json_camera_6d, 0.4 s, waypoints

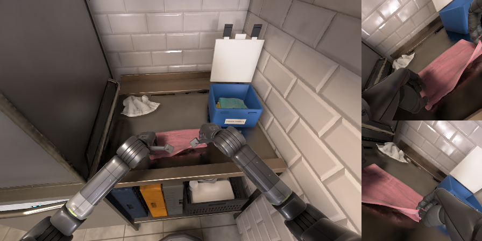R 100 89 692, -9 57 82, -14 -82 55, 0, tips 15 50 120, 24 55 126, 3 53 125, -13 48 122, -28 50 110. L -116 122 676, 5 59 80, 3 80 -60, 19, tips 14 -29 124, 23 -64 127, 4 -62 125, -12 -60 121, -28 -64 109. Base. Head -6 46. Camera 1476, 0 -70 -72
{"right": {"position": [0.100, 0.089, 0.692], "rotation": [-0.986, 0.062, -0.154, -0.138, -0.822, 0.552], "gripper": 0.000, "thumb": [0.015, 0.050, 0.120], "index": [0.024, 0.055, 0.126], "middle": [0.003, 0.053, 0.125], "ring": [-0.013, 0.048, 0.122], "little": [-0.028, 0.050, 0.110]}, "left": {"position": [-0.116, 0.122, 0.676], "rotation": [0.998, -0.057, -0.022, 0.033, 0.803, -0.596], "gripper": 0.019, "thumb": [0.014, -0.029, 0.124], "index": [0.023, -0.064, 0.127], "middle": [0.004, -0.062, 0.125], "ring": [-0.012, -0.060, 0.121], "little": [-0.028, -0.064, 0.109]}, "base": [0.000, 0.000, 0.000], "head": [-0.098, 0.798]}

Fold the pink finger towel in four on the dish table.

{"right": {"position": [0.100, 0.089, 0.692], "rotation": [-0.986, 0.062, -0.154, -0.138, -0.822, 0.552], "gripper": 0.000, "thumb": [0.019, 0.073, 0.107], "index": [0.020, 0.036, 0.117], "middle": [0.005, 0.043, 0.121], "ring": [-0.013, 0.048, 0.122], "little": [-0.028, 0.050, 0.110]}, "left": {"position": [-0.115, 0.138, 0.685], "rotation": [0.998, -0.057, 0.009, 0.050, 0.777, -0.628], "gripper": 0.024, "thumb": [0.015, -0.028, 0.124], "index": [0.022, -0.066, 0.126], "middle": [0.004, -0.065, 0.125], "ring": [-0.013, -0.066, 0.122], "little": [-0.028, -0.067, 0.109]}, "base": [0.000, 0.000, 0.000], "head": [-0.097, 0.799]}
